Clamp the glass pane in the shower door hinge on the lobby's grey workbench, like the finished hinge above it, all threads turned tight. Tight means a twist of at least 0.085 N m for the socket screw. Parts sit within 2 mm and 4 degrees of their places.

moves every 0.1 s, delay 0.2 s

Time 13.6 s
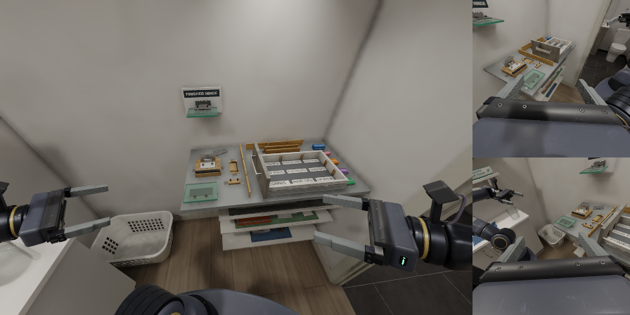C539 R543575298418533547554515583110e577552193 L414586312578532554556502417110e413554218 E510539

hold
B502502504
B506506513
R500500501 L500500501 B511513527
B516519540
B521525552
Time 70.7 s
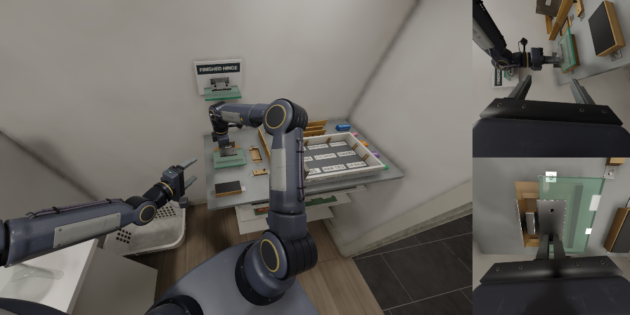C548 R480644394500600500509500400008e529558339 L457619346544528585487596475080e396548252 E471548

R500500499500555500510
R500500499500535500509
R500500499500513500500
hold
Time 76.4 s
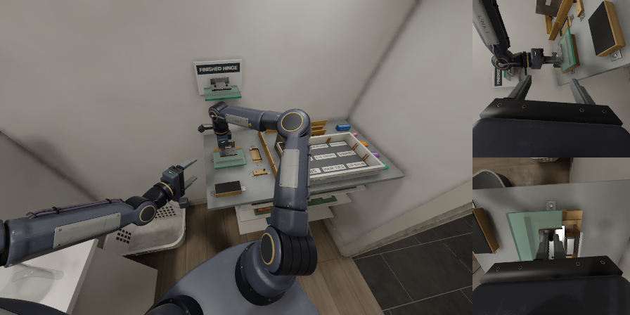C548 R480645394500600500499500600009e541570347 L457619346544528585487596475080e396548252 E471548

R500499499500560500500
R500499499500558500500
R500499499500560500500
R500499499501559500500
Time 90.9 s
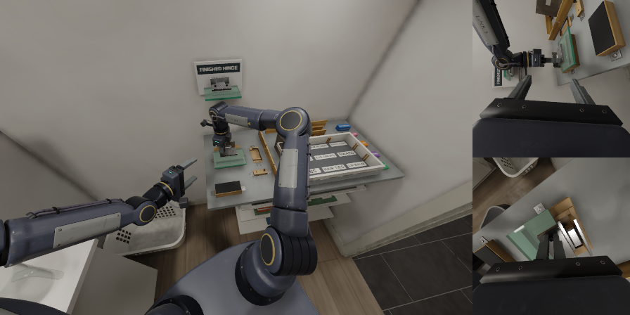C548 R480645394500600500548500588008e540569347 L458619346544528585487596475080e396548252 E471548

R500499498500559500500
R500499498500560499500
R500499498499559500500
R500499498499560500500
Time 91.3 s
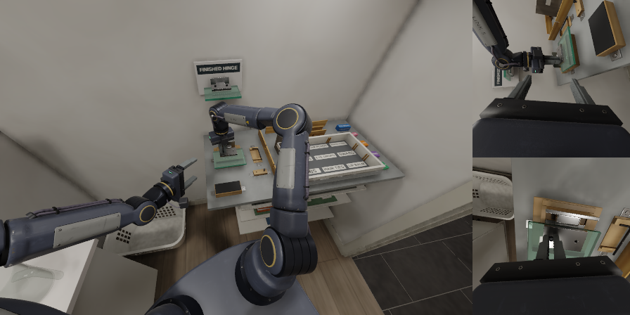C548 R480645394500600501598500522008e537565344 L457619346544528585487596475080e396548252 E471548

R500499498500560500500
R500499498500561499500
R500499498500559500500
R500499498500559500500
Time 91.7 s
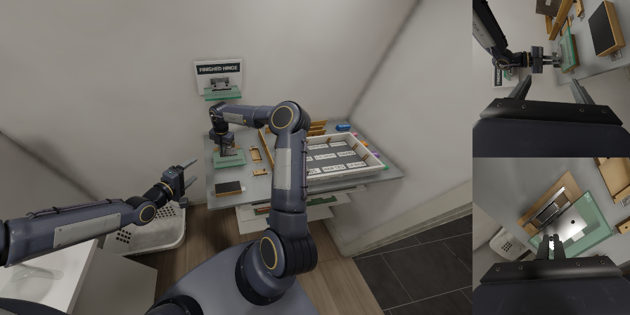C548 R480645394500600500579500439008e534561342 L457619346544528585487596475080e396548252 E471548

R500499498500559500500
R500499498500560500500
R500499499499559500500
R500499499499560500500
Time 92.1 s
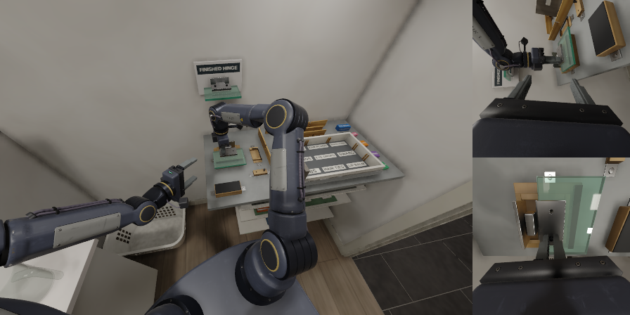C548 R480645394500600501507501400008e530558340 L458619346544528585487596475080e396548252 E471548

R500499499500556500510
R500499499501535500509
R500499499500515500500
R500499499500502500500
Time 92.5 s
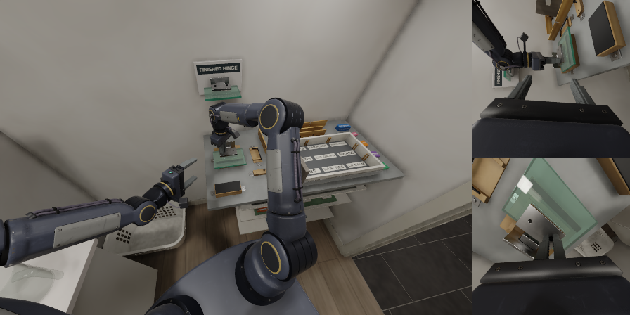C548 R480645394500600500438500422008e526556338 L458619346544528585487596475080e396548252 E471548

hold
hold
hold
hold
R500495499
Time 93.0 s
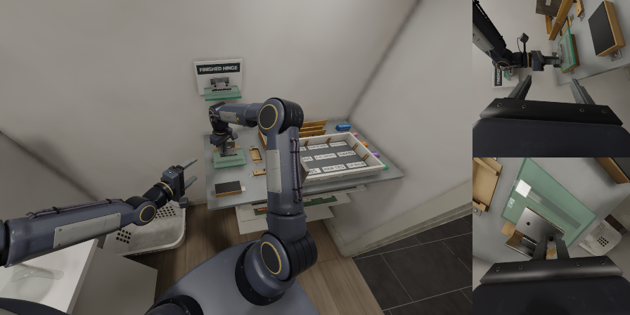C548 R480645394500600500436500423017e526556338 L458619346544528585487596475080e396548252 E471548

R501491499500499500500
R503487497500492500500
R507486496500483500500
R513490494500472500500
R516495492500462500500
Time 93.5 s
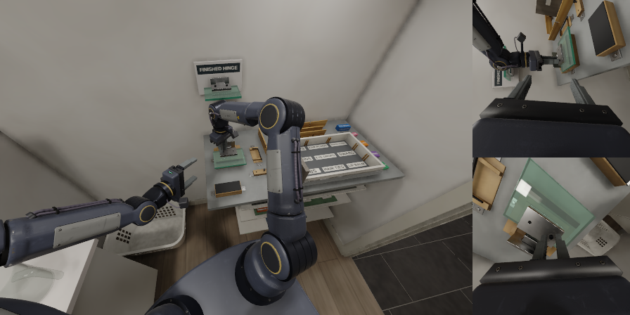C548 R481641393500600500446500416017e528555336 L458619346544528585487596475080e396548252 E471548

R519499491500456500500
R519499491500454500500
R519499492500455500500
R519499491500455500505
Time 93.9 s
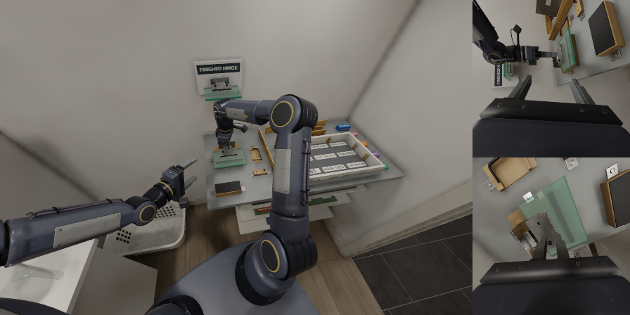C548 R489640390500600500503500400017e536553334 L457619346544528585487596475080e396548252 E471548

R519499491500454500500
R519500491500453500500
R519499492500454500500
R519499491500454500500
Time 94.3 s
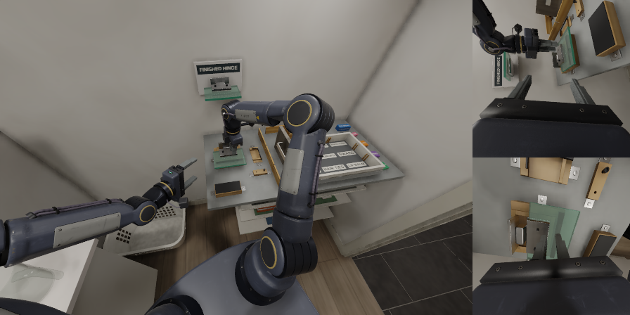C548 R496640387500600500564500423023e545552332 L457619346544528585487596475080e396548252 E471548

R519499491500454500500
R519500491500454500500
R519500491500455500500
R518499491500455500500
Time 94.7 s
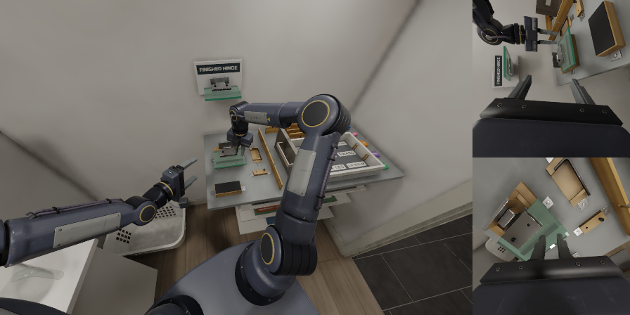C548 R503640384500600500596500471022e552551329 L457619346544528585487596475080e396548252 E471548

R518499491500454500500
R519499491500454500500e518501492
R519500491500454500500
R518501491500455500500
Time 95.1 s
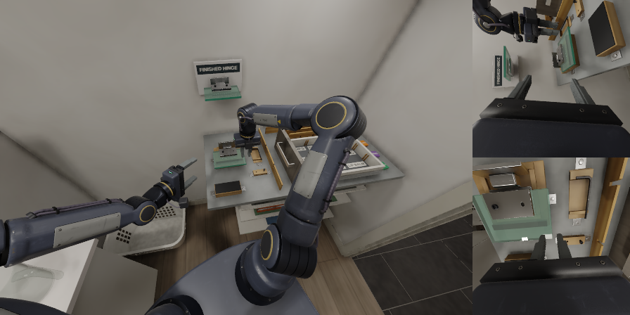C548 R511640381500600500594500535022e559551325 L457619346544528585487596475080e396548252 E471548

R517504491500454500500
R518506492500453500500
R518507492500454500500
R517507492500455500500
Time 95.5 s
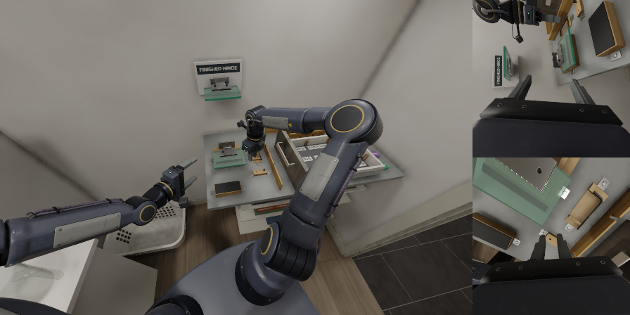C548 R519641378500600500552500585022e565551322 L457619346544528585487596475080e396548252 E471548

R517508491500453500500
R516508491500453500500
R516508492500455500500
R516508492500458500500
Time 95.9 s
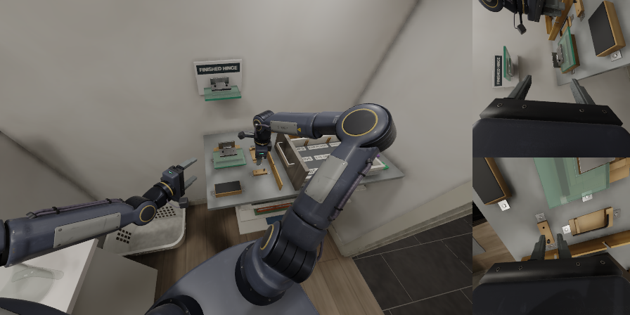C548 R527645375500600500481500598022e570552319 L457619346544528585486596475080e395548252 E471548

R512505494500468500500
R507503496500478500500
R503501498500490500500
R501500498
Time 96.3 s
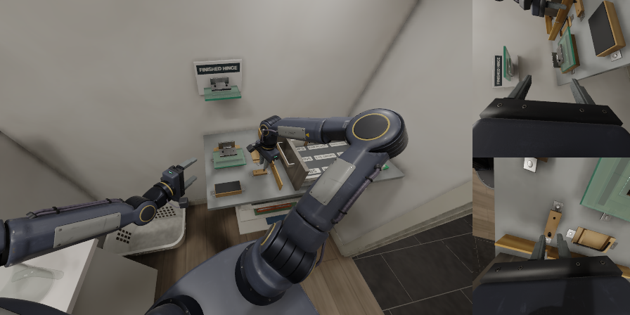C548 R531647373500600500440500580022e574554317 L457619346544528585486596475080e395548252 E471548

hold
hold
R500502499
R501505499
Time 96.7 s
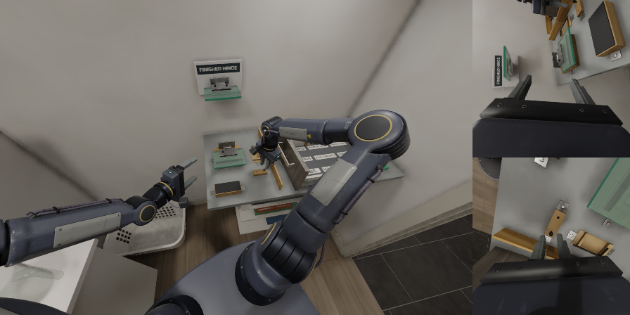C548 R532648373500600500436500577022e575554317 L457619346544528585487596475080e395548252 E471548

R501509499
R501511499
R500512499
R500510499
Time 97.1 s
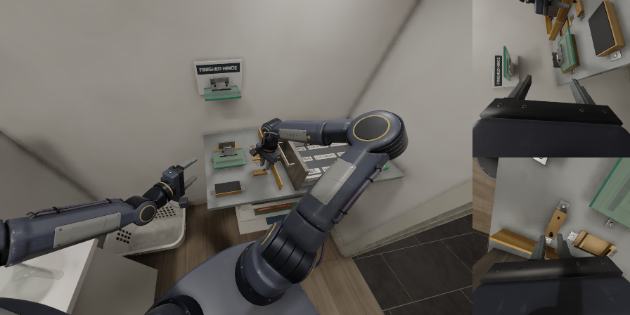C548 R532652373500600500436500577022e575555319 L457619346544528585486596475080e395548252 E471548

R500507499
R500504499
R500501499
hold
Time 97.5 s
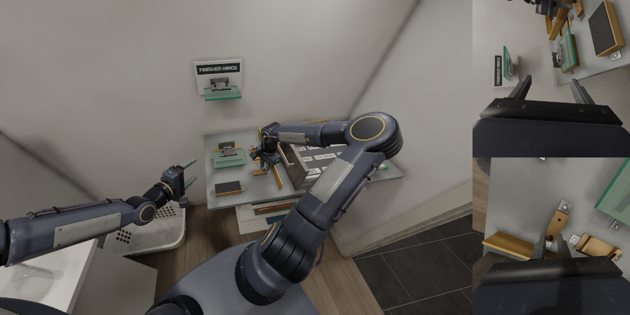C548 R532655373500600500436500577022e576557321 L457619346544528585486596475080e395548252 E471548

hold
R500499499500500500478
hold
hold
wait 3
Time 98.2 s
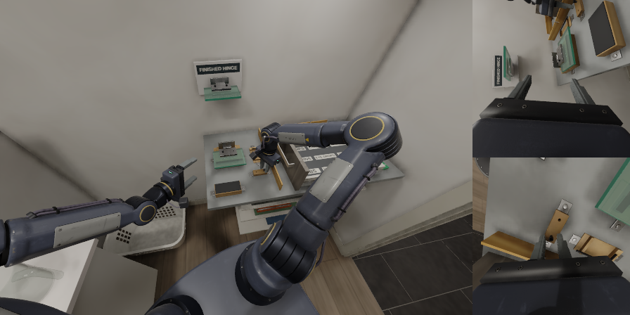C548 R533655373500600500436500577013e576557321 L457619346544528585486596475080e395548252 E471548

hold
hold
R500497499
R500495499
R500491499
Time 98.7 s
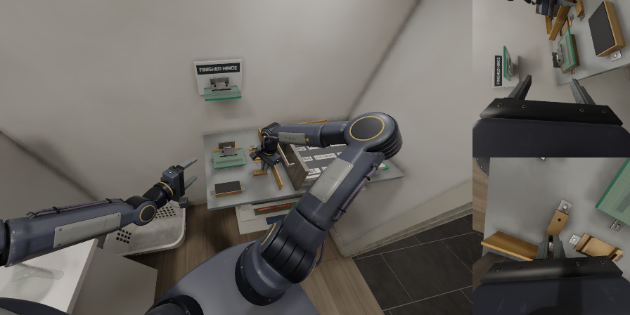C548 R533655373500600500436500577008e576557320 L457619346544528585486596475080e395548252 E471548

R499486498
R496479501501495500500e499496495
R490474505501489500500
R481470510500480500500
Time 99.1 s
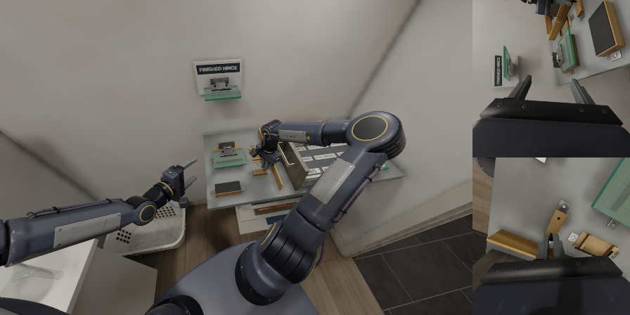C548 R532650373500600500434500575008e575555318 L457619346544528585486596475080e395548252 E471548

R471469516500471500500
R465474520500466499500
R462482522500465499500
R460491523500465500500
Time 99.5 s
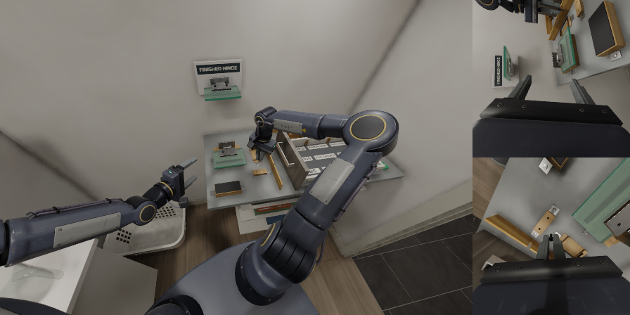C548 R521638380500600500411500546008e573558324 L457619346544528585486596475080e395548252 E471548

R457496524500464500500
R457499524501465500500
R458500524501466500500
R466502519501472500500
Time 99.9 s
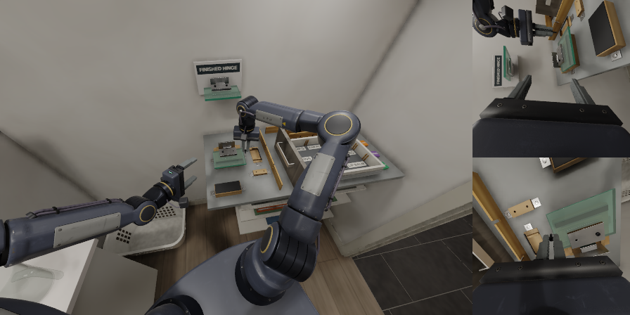C548 R504636390500600500400500496008e563568339 L457619346544528585486596475080e396548252 E471548

R476505513500481500500
R488506506500490500500
R496505502
hold
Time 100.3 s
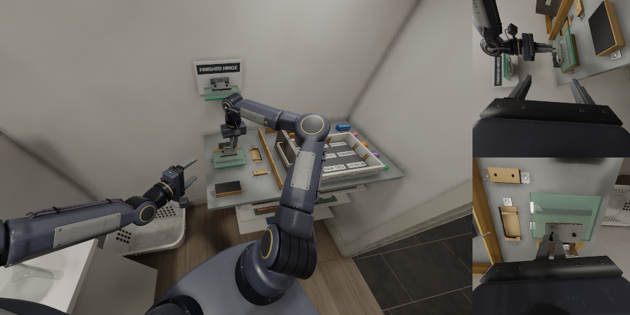C548 R493638396501600500406501466008e554575347 L457619346544528585487596475080e396548251 E471548

R501501499
hold
hold
hold
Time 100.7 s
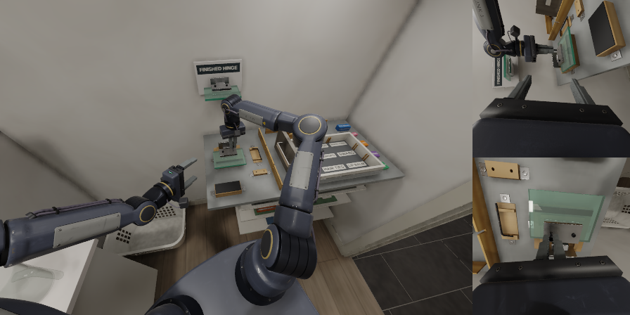C548 R493639396501600500406500466008e554575347 L457619346544528585486596475080e396548252 E471548

hold
R500501498
R500503499
R500505499
R499506499
R500506499
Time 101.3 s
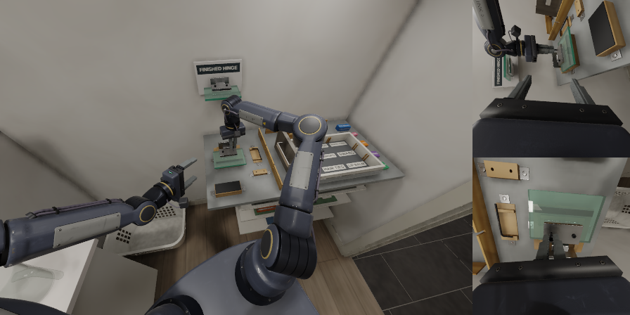C548 R493640396501600500406500466008e554576348 L457619346544528585487596475080e396548252 E471548

R500506499
R500505499
R500504498
R500503498
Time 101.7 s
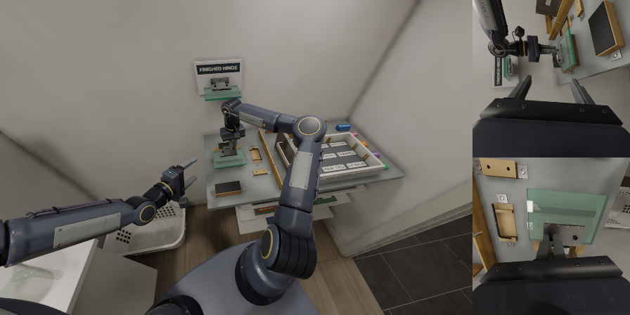C548 R493643396501600500406500466008e554577348 L457619346544528585487596475080e396548252 E471548

R500502499
hold
hold
R499500499
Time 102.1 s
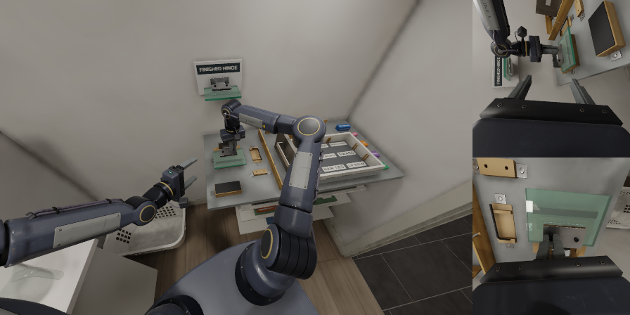C548 R493644396501600500406501466008e554578348 L457619346544528585486596475080e396548252 E471548

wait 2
R500500499501523501500
R500500499501546501500
R500500499500558501500
R500500499500557501500
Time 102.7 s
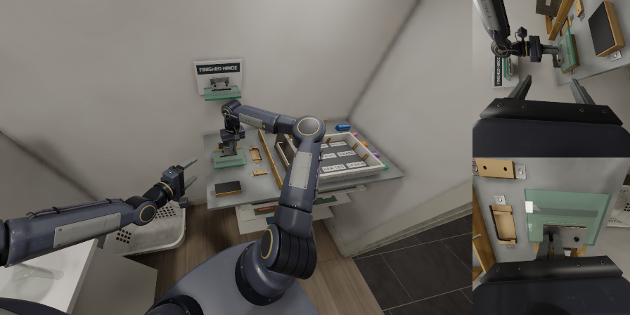C548 R493644397500600500401500487008e554576348 L457619346544528585486596475080e396548252 E471548

R499500499500558500500
R499500499500558500500
R500500499500559500500
R500500499500558501500
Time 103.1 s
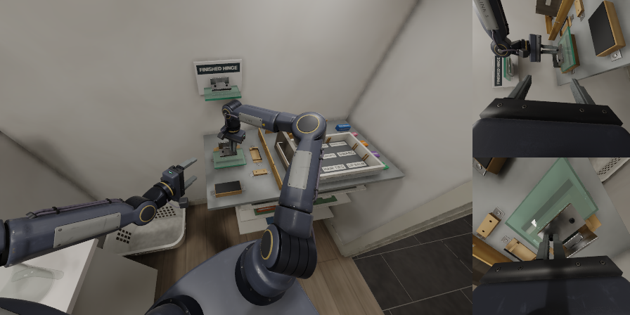C548 R493644397500600500423500564008e552572346 L457619346544528585486596475080e396548252 E471548

R500500499500558501500
R500500499500559500500
R500500499500558500500
R500500499500558500500
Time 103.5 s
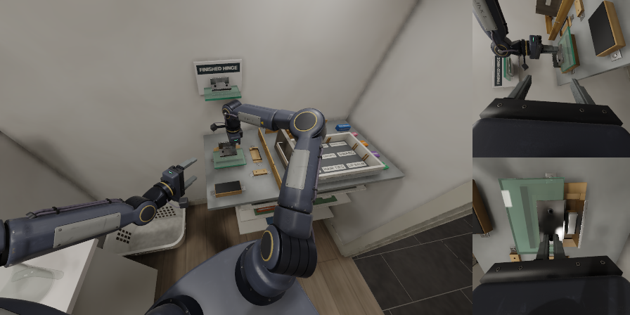C548 R493644397499600500496500600008e549568344 L457619346544528585487596475080e396548252 E471548

R500500499500558500500
R500500499500560500500
R500500499500558500500
R500500499500557500500
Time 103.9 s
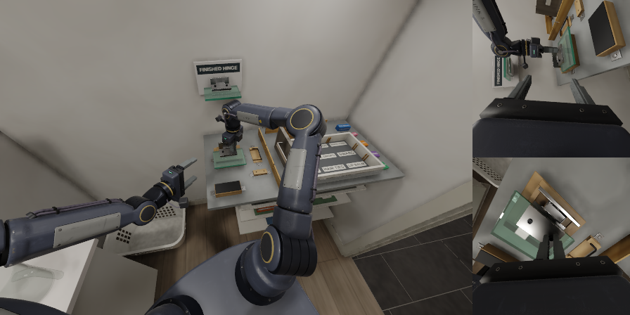C548 R493644397500600500572500569008e546564342 L457619346544528585487596475080e396548252 E471548

R499500499500559500500
R499500499500558500500
R499500499500558501500
R499500499500559501500
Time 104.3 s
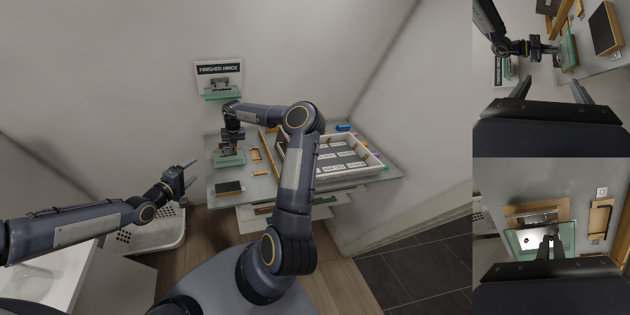C548 R493644397500600500599500483008e543561341 L457619346544528585486596475080e396548252 E471548

R500500499500559500500
R499500499500557500500
R499500499500558500500
R499500499500558501500
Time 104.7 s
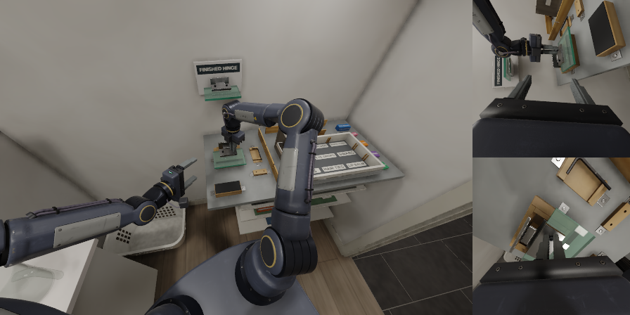C548 R493644397500600500561500421008e539558339 L457619346544528585487596475080e396548252 E471548

R499500499500558501500e497500500
R499500499500558500500
R499500499500557501500
R499500499500554501510
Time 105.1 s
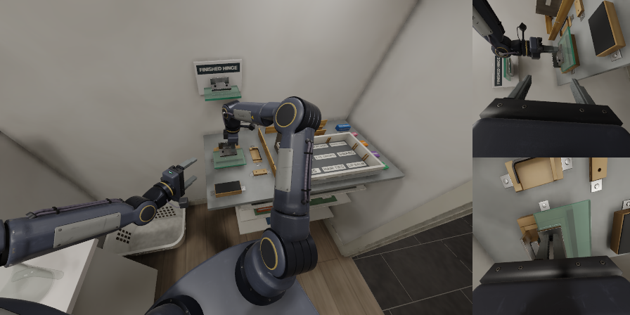C548 R493644397500600501482501402008e536556338 L457619346544528585487596475080e396548252 E471548

R499500499500534500500
R499500499500513500500
hold
hold
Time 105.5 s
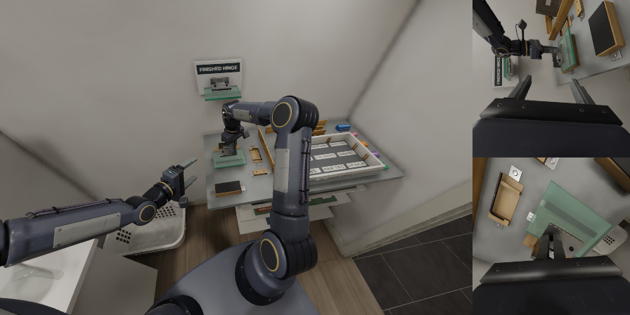C548 R493644397500600501428500430018e534555336 L457619346544528585487596475080e396548252 E471548

hold
R501499499500496500500
R501499499500476500500
R500499499500454500500
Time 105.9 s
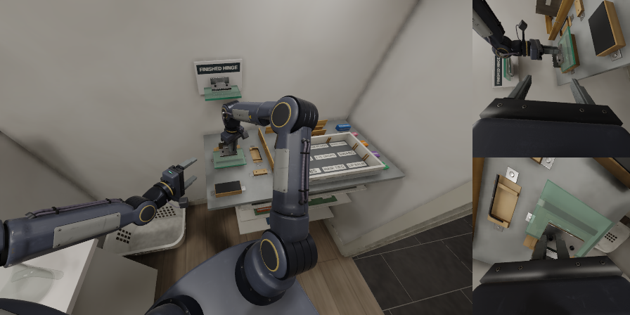C548 R493644396500600501428500430018e534555336 L457619346544528585487596475080e396548251 E471548

R500499499500442500500
R500499499500441500500
R500499499501441500500
R500499499501439500500
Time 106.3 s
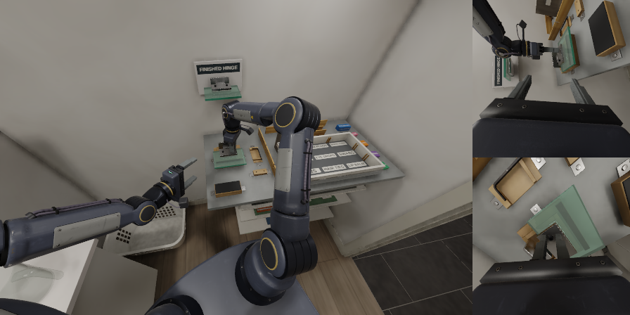C548 R493644396500600500484500401018e538557338 L457619346544528585487596475080e396548251 E471548

R501500498500440500500
R501500499500441499500
R500499499501440500500
R499499499501441500500
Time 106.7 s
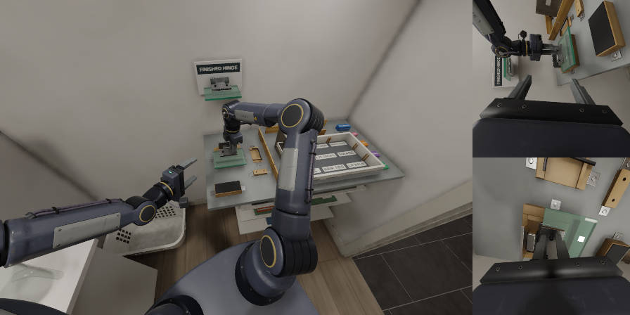C548 R493644396500600500565500424018e542560340 L457619346544528585487596475080e396548251 E471548

R500499499500441500500
R500499499500440500500
R500499499500440500500
R500500498501440500500
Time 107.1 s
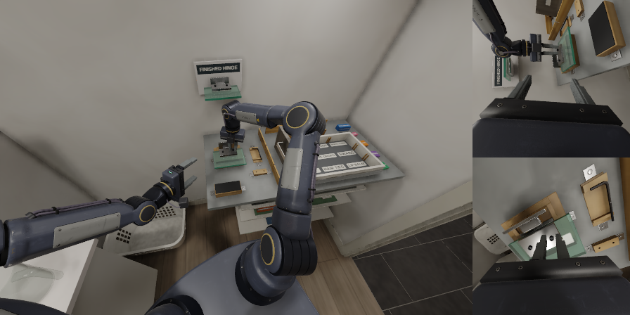C548 R493644397500600500600500500018e546563342 L457619346544528585487596475080e396548251 E471548

R500499499501439500500
R500499499500441500500
R500499499500440499500
R500500499501440500500
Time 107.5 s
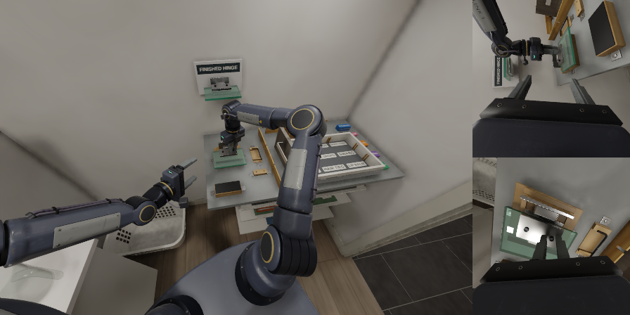C548 R493644396500600501565500576018e549567344 L457619346544528585487596475080e396548251 E471548

R501500498500441500500
R500499499500440500500
R500499499500440500500
R500499499501439500500
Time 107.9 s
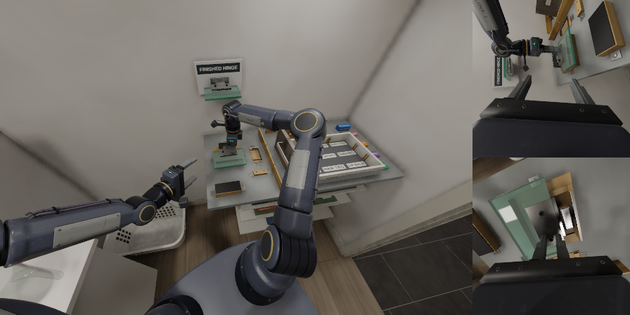C548 R493644396500600500486500599018e552571346 L457619346544528585486596475080e396548251 E471548

R500499499501440499500
R500499499500441499500
R500499499500441500500
R500500499500440500500
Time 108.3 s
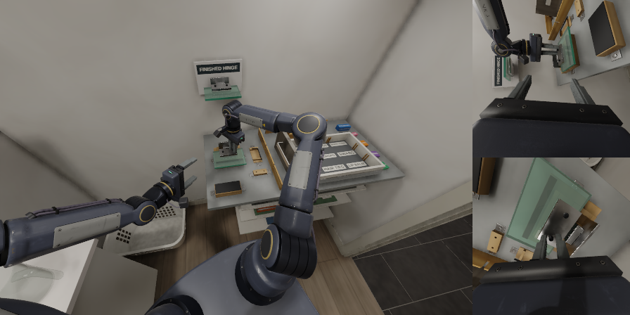C548 R493644397500600501416499554018e554575347 L457619346544528585486596475080e396548251 E471548

R500499498500439500500
R500499498500444499500
R500499499501465500500
R500499499500485500500
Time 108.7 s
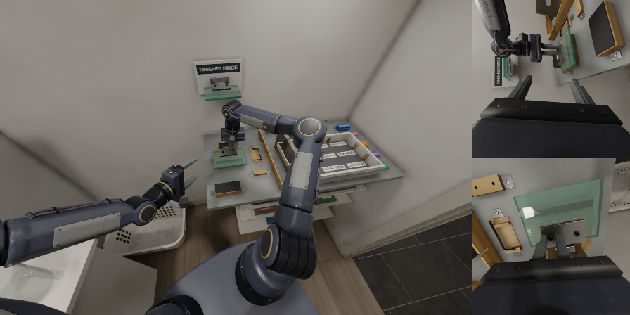C548 R493644396499600500404499472018e555579349 L457619346544528585487596475080e396548251 E471548

R500499499500497500500
hold
R500500498500501500482
R500499498
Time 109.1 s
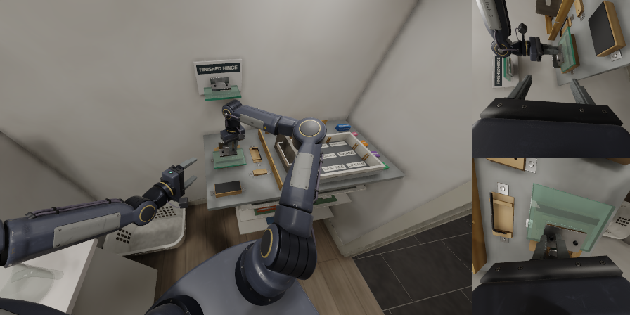C548 R493644397500600500413500451018e556580349 L457619346544528585487596475080e396548251 E471548

hold
hold
hold
hold
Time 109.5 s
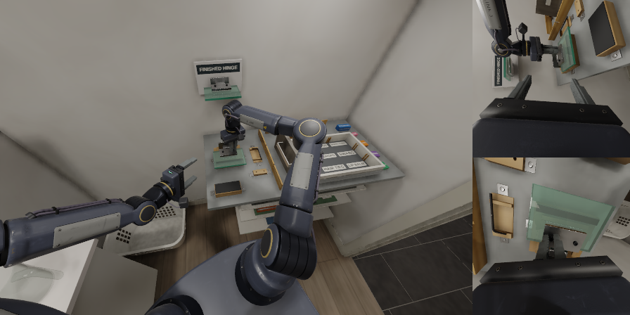C548 R493644396500600500412500452009e556580349 L457619346544528585487596475080e396548251 E471548

R499499499500504500500
R499499499500523500500
R500499499500545499500
R500499499500558499500
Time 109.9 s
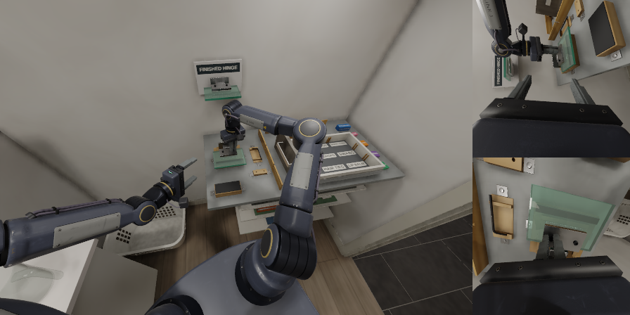C548 R493644396500600500407500463009e555579349 L457619346544528585486596475080e396548251 E471548

R500499499501560500500e496493498
R500499499501559500500
R500499499500560500500
R500499499500559500500
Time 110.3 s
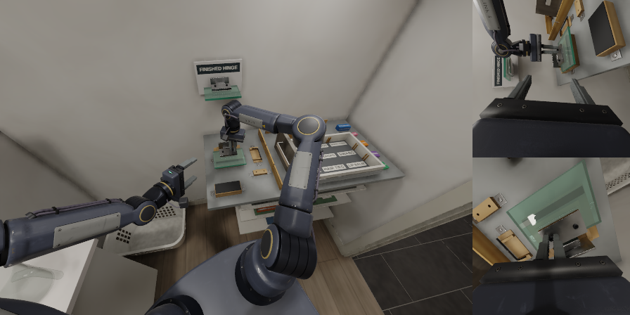C548 R493644396500600500411500545009e554576348 L457619346544528585487596475080e396548251 E471548

R500499499501561500500
R500499499501560500500
R500499499500560500500
R500499499500559500500
